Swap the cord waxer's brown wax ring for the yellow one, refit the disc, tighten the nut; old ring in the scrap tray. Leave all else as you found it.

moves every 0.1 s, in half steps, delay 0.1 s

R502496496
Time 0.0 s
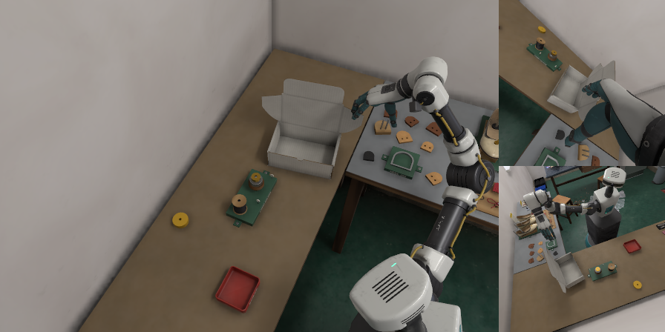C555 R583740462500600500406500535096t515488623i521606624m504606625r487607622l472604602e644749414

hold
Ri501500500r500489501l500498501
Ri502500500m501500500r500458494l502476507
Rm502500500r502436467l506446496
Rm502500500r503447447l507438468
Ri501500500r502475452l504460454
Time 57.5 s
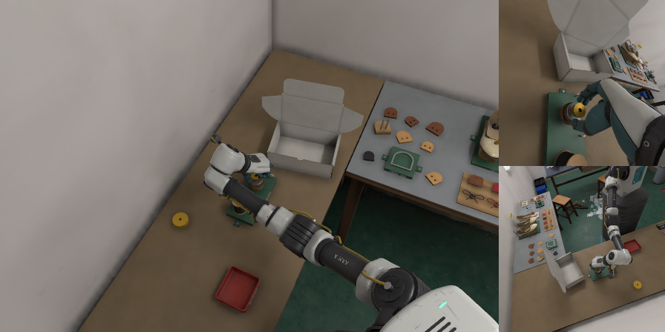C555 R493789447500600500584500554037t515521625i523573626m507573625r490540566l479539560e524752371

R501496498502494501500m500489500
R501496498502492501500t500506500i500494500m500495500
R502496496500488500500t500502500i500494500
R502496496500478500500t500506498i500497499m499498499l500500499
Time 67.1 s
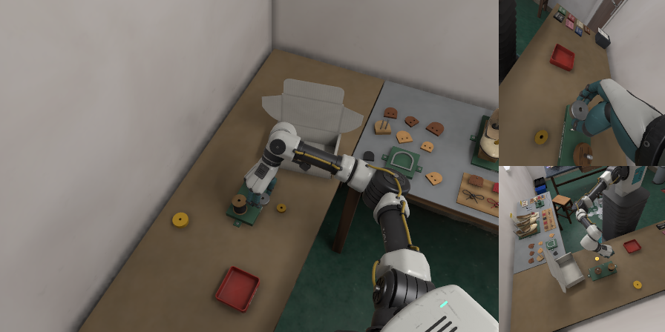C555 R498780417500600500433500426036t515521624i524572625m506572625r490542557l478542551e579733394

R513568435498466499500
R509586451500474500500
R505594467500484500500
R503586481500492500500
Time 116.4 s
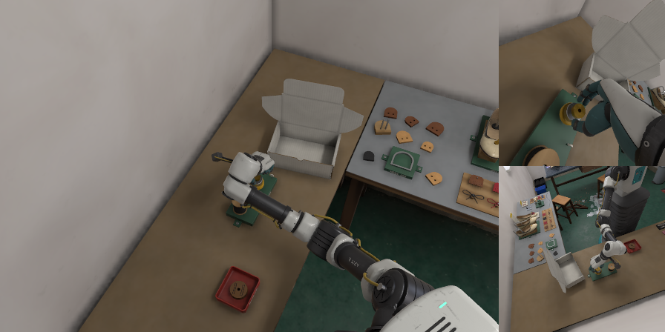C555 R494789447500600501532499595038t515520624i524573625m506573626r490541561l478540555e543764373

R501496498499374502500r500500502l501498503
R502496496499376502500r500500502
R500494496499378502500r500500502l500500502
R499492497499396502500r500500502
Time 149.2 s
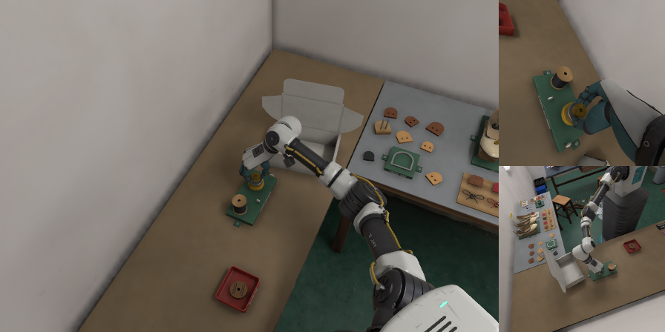C555 R493790447500600500402500481028t515524625i524567626m506567626r490540566l478539559e564744390

R505496498501536498500t501508498i499495498m500494498r500501498l500500499
R505496498503554499500t502512497i499493498m500492497r500500497l501500497
R504496500502566501500t502512497i499492498m500491497
R505496498500574500500t502512497i499491498r500500497l501501497
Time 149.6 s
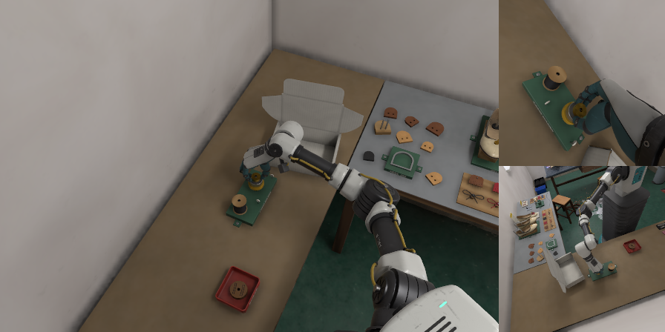C555 R493790447501600500400501507025t515527624i524566626m506567625r490540564l479539558e573743391

R505496498499578502500r500500497l501501497
R503496499500578500500
R503496499502578501500r500500497l500500498
R504496497501588498500
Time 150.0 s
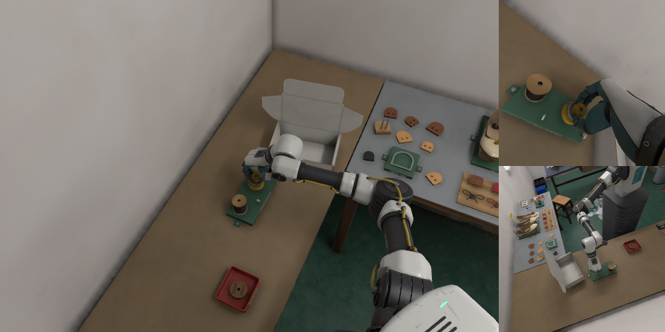C555 R493790446500600500416500554024t515527624i525566626m506567626r490540561l479540555e582741390

R504496497501604498500r500501497l500500498
R503496499500618500500
R503496499500626500500
R503496499501626498500t500512497i498491497r500501498l500501499
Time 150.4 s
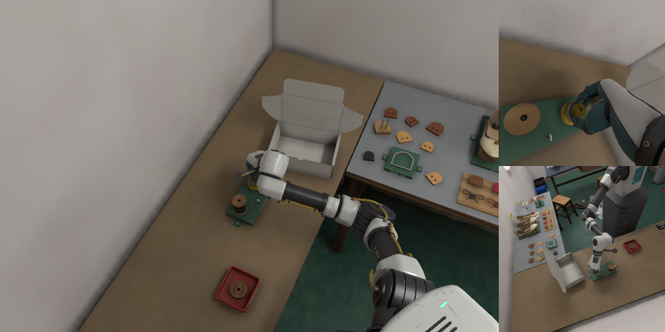C555 R493790447499600500471500596024t516526624i525566626m506566625r490541558l479540553e572757383

R502496496499626497500
R500496496500620496500
R503494495499610497500t500514497i498493498m500495498r499501499l500501499
R503494495501600498500
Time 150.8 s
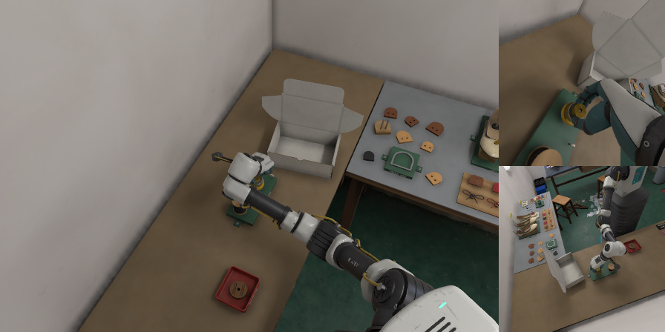C555 R493791447499600500551501586024t515526624i525565625m506565625r490542556l478541552e542764372

R503494495501588498500
R502494496501576498500
R502494496501556498500
R503494495500540500500
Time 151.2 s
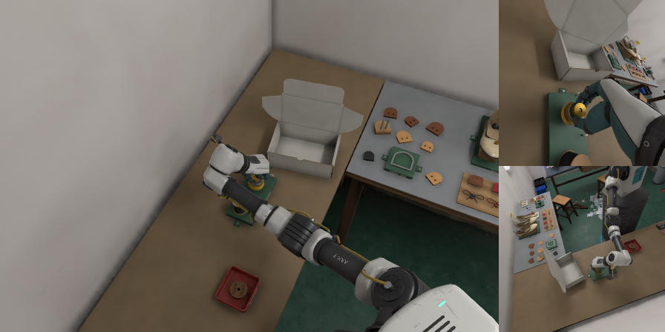C555 R493791447500600500589500545024t515527624i524566626m506566625r490542556l478542551e522751371

R504494496500520500500
hold
hold
R503494495500500500500
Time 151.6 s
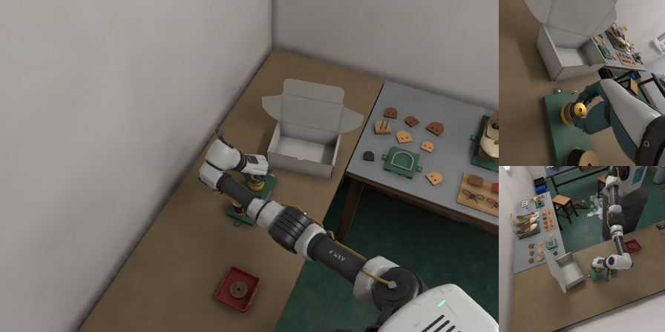C555 R493791447501600500594499533024t515527624i524566626m506566625r490542556l478542551e516743372

hold
hold
Rt501511497i498490497m500492497r500501500
hold
R504494496501496503500t500505499i499495499m500496499
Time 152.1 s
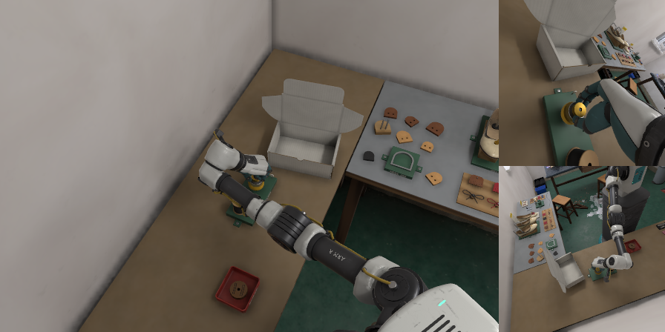C555 R493791447501600500595499533024t515527624i524567626m506567626r490542556l478542551e516742372

R504494497501490503500t499500500i500501500m500501500r500499500
R503496499499474502500t500498500i500502500m500503500
R504496500499454502500t499496500i500504500m500504500
R504498500501438503500t499493500i499506499m500505499r500499502l500499502
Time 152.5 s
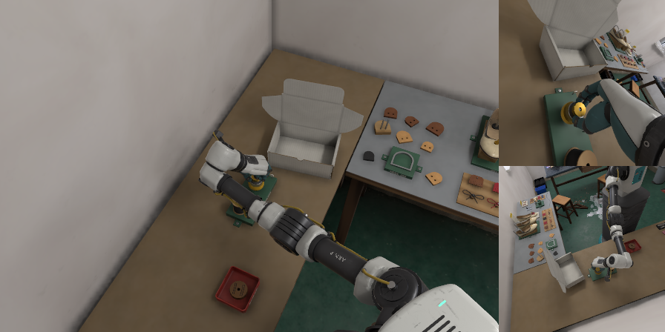C555 R493790446501600500592499539028t516526624i525569626m506569626r490542556l478542551e518746371

R504498500502422501500t499495500r500499504l500499503
R504498500500410500500i499502500l501497504
R504496500500398500500r500499506l501499505
R504496500499386502500m500499500
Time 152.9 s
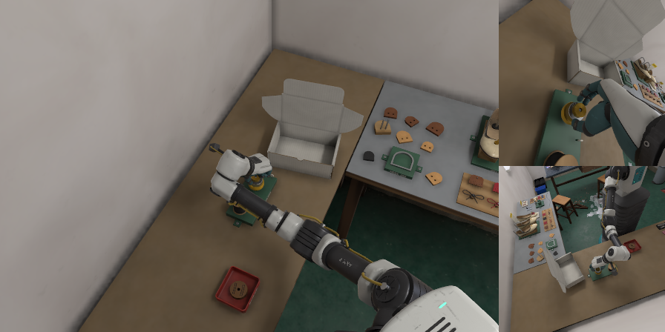C555 R493791447500600500563500577038t515521624i524574625m506573625r490541559l478540554e533760371

R503496499500380500500m500499500r500500504l500500503
R503496499502376501500r500500502
R501496498501376503500r500500502l500500502
R502496496499376502500r500500502
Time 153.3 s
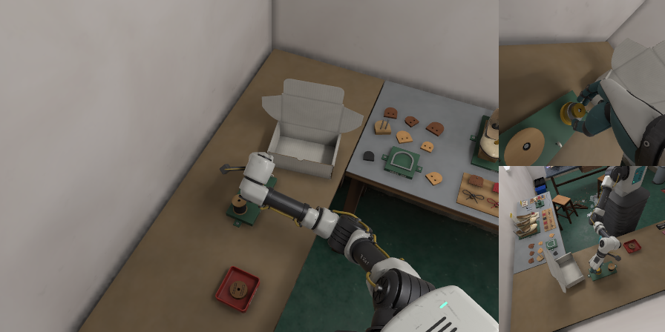C555 R494791447501600501490499600038t515520624i524573626m506573625r490540564l478539558e561763378

R502494496499386502500l501500501
R501494498499404502500
R500492500498418504500
R499494502499424502500
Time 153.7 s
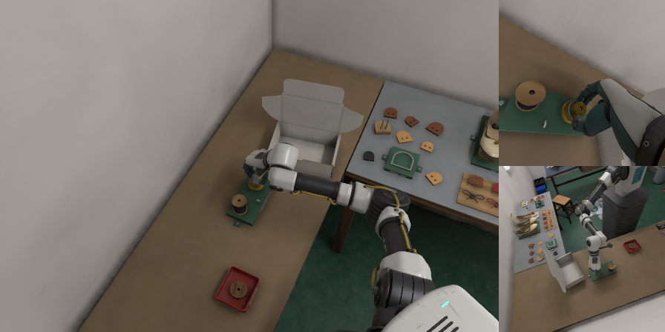C555 R494791446501600501424500565038t515520624i524573626m506573625r490540566l479539559e581745388

R501494503499426502500
R500496500499424502500
R501496498500424500500
R499496497502424501500
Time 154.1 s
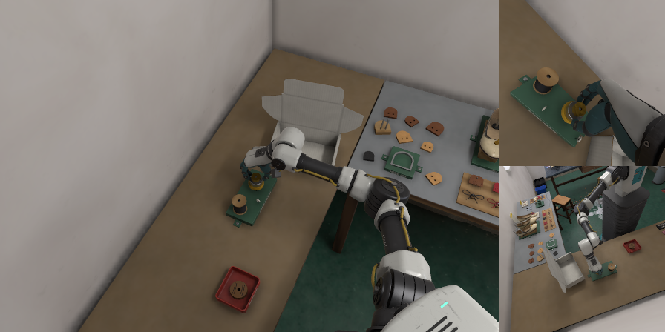C555 R494790447501600500402501521038t515520624i524573626m506573625r490540566l479539559e578741391

R497496496502424501500
R498496495500436500500
R497496492500452500500
R503494495500474500500
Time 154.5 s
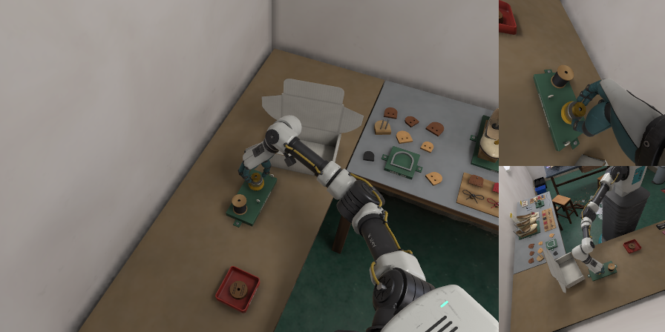C555 R493791447500600500404500473038t515520624i524573626m506573625r490540566l479539559e560744390

R504494496500488500500
hold
hold
R502496496
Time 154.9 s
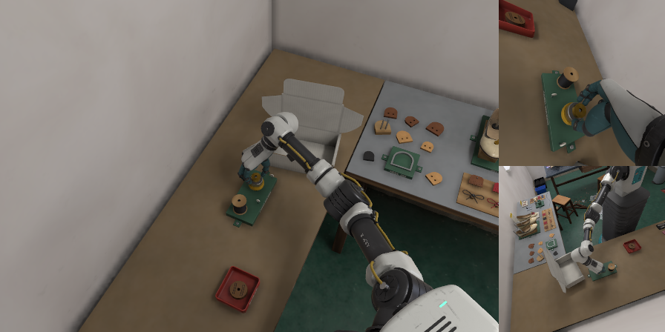C555 R493791447500600500408500461038t515520624i524573626m506573625r490540566l479539559e554742390

Rt500509500i500493499m500491500
R502496496502504501500t500510500m500490500
R502494496502506501500t500505500i500494500m500495500
R502494496501510498500t500499500i500496500m500501500
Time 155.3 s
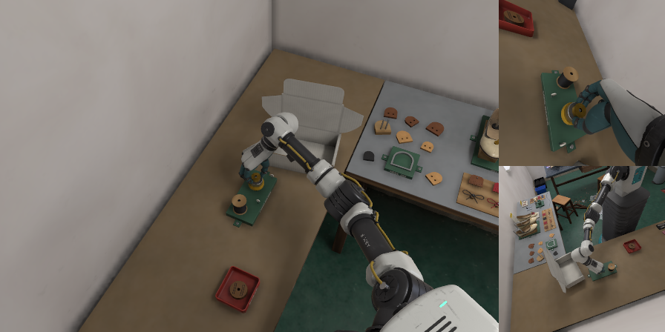C555 R493791447500600500407500462027t515525625i524568625m506567626r490540566l479539559e554742390

R502496496500516500500t500505499i500499500m500497499
R504496497500528500500t501516496i499495498m500491497r500500498l500500498
R505496498502542501500t502521495i499494498m500490497r500500497
R505496498500560500500t503519495i499493498l501500497
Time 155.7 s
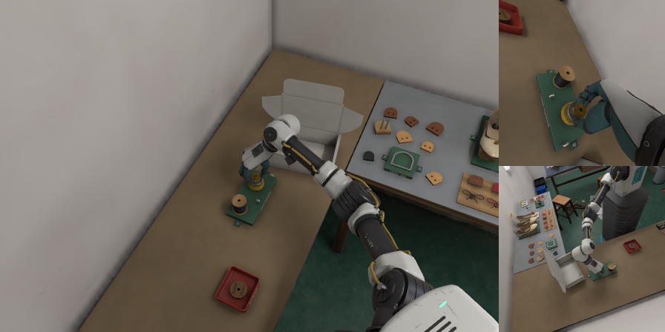C555 R493791447500600500403500475025t514527624i524567625m507566625r490540565l479539558e560743390

R504496497500572500500t503519494i499491497m499490496r500500497
R504496497500578500500t503521493i498489497m499488495r500500497l501501498
R504496497500578500500t503523492i498488497m499486495l500500498
R502496496500576500500t502520493i498489497m500488495r500500497l500500498
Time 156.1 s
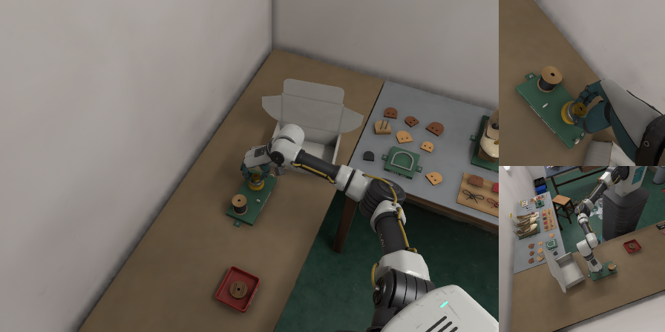C555 R493791447501600500402501522024t515528624i524567625m506566625r490540562l479540556e576742391

R502496496500578500500t503523492i498487496m500486495l500500498
R501496498500586500500t502521493i498488497m500487495r500501497l500501498
R501496498500594500500t503517495i498491498m499490496r500501497l500501498
R501496498500604500500t504520494i498490498m499488496l500501498
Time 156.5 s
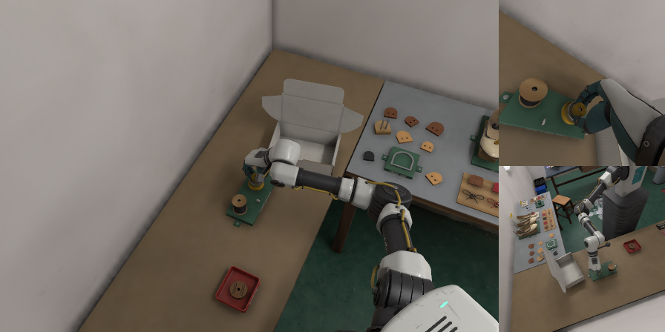C555 R493791447500600500427500568024t514528624i524567625m507566625r490540559l479540553e581744389

R503496499502614501500t504517495i498491497m499490496r500501498
R501496498501608498500t503519494m500490496l500501499
R499496497501586498500t503522493i498489497m500489496r499501499
R501496498501568498500t503525491i498488496m499488495r499502499
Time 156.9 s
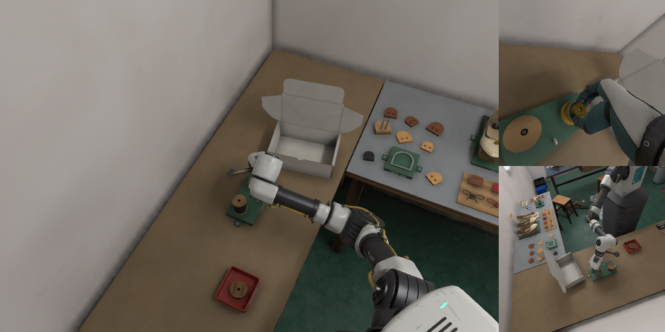C555 R493791447500600500489500599024t514527624i524566625m506565625r490541556l478541551e565761379

R503496499501560498500t505526491m499487495
R504496497501558498500t508526491
R504494497501558498500t510526491
R504494497500550500500
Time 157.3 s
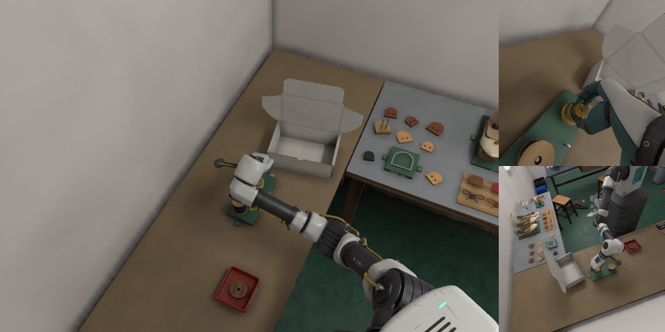C555 R493791447500600501528500596023t509528624i525565624m506566625r490543556l478542551e548765374

R501496498500480500500t513526491m499486494
hold
hold
Ri497487496m500490496
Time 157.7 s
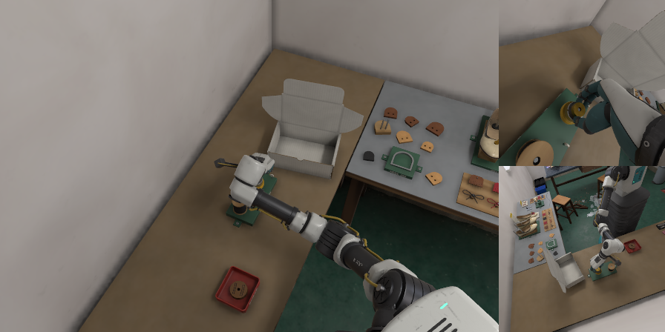C555 R494791446500600500526500597022t514528624i525567625m505563624r490543556l478542551e548765373

hold
R496494498499504502500
R496494498499512502500
R496496498499520502500
